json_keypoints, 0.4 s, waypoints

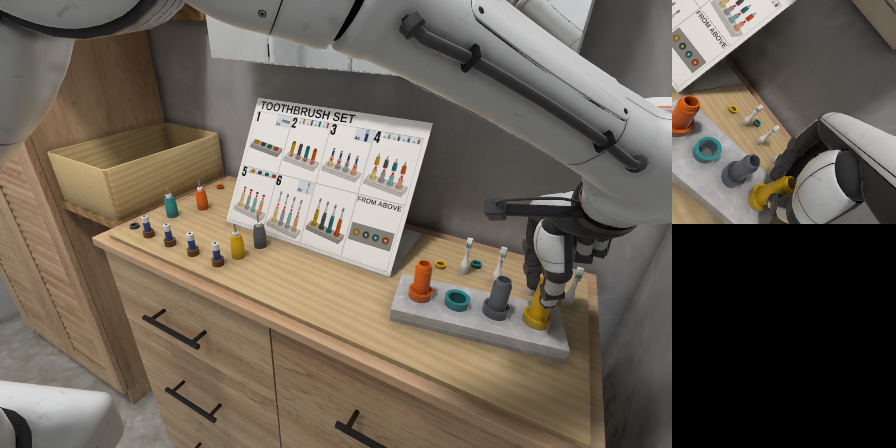R 395 -658 108, 6 -16 -98, 99 -14 9, 17, tips 21 45 176, 33 81 178, 9 86 178, -14 60 80, -31 59 73. Camera -77 -392 455, 87 9 -49, 11 -99 2
{"arm": {"points": [387.6, -638.3, 226.2, 376.7, -655.1, 106.4, 413.5, -660.5, 109.7], "thumb": [20.9, 45.0, 176.4], "index": [33.3, 81.0, 177.9], "middle": [8.7, 86.3, 177.7], "ring": [-14.4, 59.9, 79.9], "little": [-31.0, 59.2, 72.7]}}

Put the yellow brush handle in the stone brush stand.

{"arm": {"points": [386.6, -638.9, 216.2, 383.6, -656.3, 97.0, 406.5, -659.3, 99.1], "thumb": [22.1, 56.0, 173.5], "index": [32.6, 75.0, 176.3], "middle": [8.4, 81.8, 176.1], "ring": [-14.7, 60.4, 79.6], "little": [-30.2, 58.8, 73.2]}}
